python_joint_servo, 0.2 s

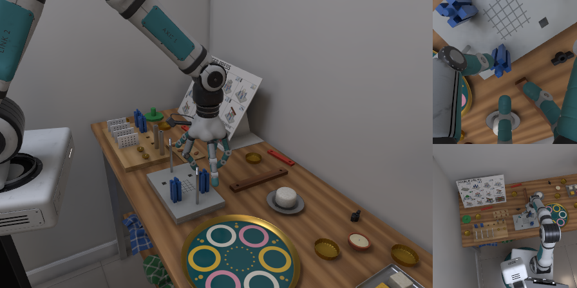R joints -10 20 115 0 45 -6, 520 81 941, -1 0 -100, 96 27 -1, 51, tips 0 -35 147, 109 -35 132, 19 27 146, -19 26 147, -109 -35 132. Torso joints 665. Base. Camera 340 -638 1416, 24 84 -49, 96 -26 3
arm.servo_j([-0.173, 0.342, 2.015, -0.001, 0.794, -0.098])
arm.gripper.move(0.051)
arm.move_thumb(0.000, -0.035, 0.147)
arm.move_index(0.109, -0.035, 0.132)
arm.move_middle(0.019, 0.027, 0.146)
arm.move_ring(-0.019, 0.026, 0.147)
arm.move_little(-0.109, -0.035, 0.132)
torso.move(0.665)
base.move(0.000, 0.000, 0.000)

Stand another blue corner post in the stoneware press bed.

arm.servo_j([-0.207, 0.335, 1.973, 0.009, 0.835, -0.070])
arm.move_thumb(0.000, -0.034, 0.147)
arm.move_index(0.113, -0.036, 0.129)
arm.move_middle(0.020, 0.027, 0.146)
arm.move_ring(-0.019, 0.027, 0.147)
arm.move_little(-0.112, -0.036, 0.129)
